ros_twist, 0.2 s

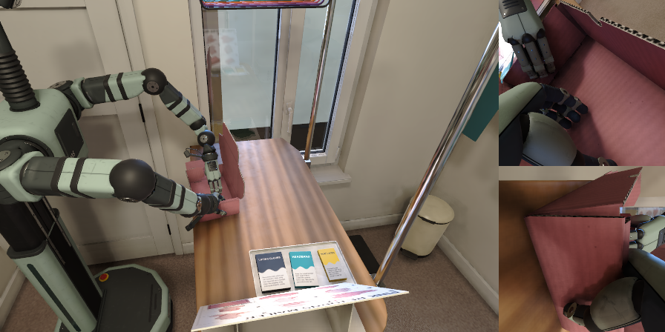R 554 -69 887, 57 6 -82, -11 99 -1, 6, tips 9 31 104, 17 50 104, 3 50 105, -11 50 102. L 527 80 876, -1 3 -100, -15 99 3, 57, tips 12 -4 105, 18 -74 105, 3 -73 105, -10 -75 102. Base. Camera 491 -814 1661, 17 78 -60, 98 -20 1

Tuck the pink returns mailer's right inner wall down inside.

right_twist: {linear: {x: 0.002, y: -0.005, z: 0.034}, angular: {x: 0.05, y: 0.01, z: 0.13}}
right_gripper: {position: 0.000}
right_thumb: {thumb_x: 0.004, thumb_y: -0.009, thumb_z: 0.007}
right_index: {index_x: 0.000, index_y: 0.000, index_z: 0.000}
right_middle: {middle_x: 0.000, middle_y: 0.000, middle_z: 0.000}
right_ring: {ring_x: 0.000, ring_y: 0.000, ring_z: 0.000}
left_twist: {linear: {x: 0.000, y: -0.002, z: 0.000}, angular: {x: 0.00, y: 0.00, z: 0.00}}
left_gripper: {position: 0.062}
left_thumb: {thumb_x: 0.000, thumb_y: 0.000, thumb_z: 0.000}
left_index: {index_x: 0.000, index_y: 0.000, index_z: 0.000}
left_middle: {middle_x: 0.000, middle_y: 0.000, middle_z: 0.000}
left_ring: {ring_x: 0.000, ring_y: 0.000, ring_z: 0.000}
cmd_vel: {linear: {x: 0.000, y: 0.000}, angular: {z: 0.00}}
